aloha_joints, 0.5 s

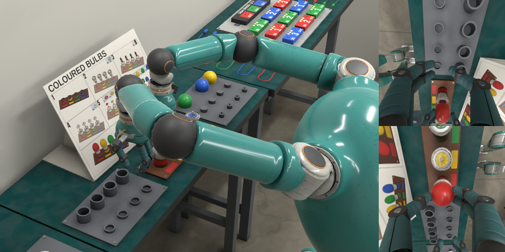R joints 126 26 -69 68 94 -98 -109, 540 76 104, 1 1 -100, -100 1 -1, 38, tips 0 -28 145, 12 27 147, -12 28 147. L joints 148 73 -115 99 -64 77 45, 531 234 107, -1 0 -100, 100 -2 -1, 26, tips 0 22 146, 12 -21 147, -12 -21 146. Torso joints 351. Base. Camera -173 1337 1143, 36 -74 -57, -89 -45 2
[2.575, 1.274, -2.008, 1.720, -1.110, 1.344, 0.778, 0.20, 0.000, 0.022, 0.146, 0.012, -0.021, 0.147, -0.012, -0.021, 0.146, 2.193, 0.447, -1.209, 1.191, 1.638, -1.708, -1.899, 0.30, 0.000, -0.028, 0.145, 0.012, 0.027, 0.147, -0.012, 0.028, 0.147, 0.351, 0.000, 0.000, 0.000]

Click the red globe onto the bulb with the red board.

[2.576, 1.275, -2.008, 1.720, -1.109, 1.344, 0.778, 0.21, 0.000, 0.022, 0.146, 0.012, -0.022, 0.147, -0.012, -0.021, 0.146, 2.174, 0.451, -1.242, 1.215, 1.636, -1.667, -1.889, 0.19, 0.000, -0.012, 0.141, 0.012, 0.014, 0.144, -0.012, 0.014, 0.143, 0.350, 0.000, 0.000, 0.000]
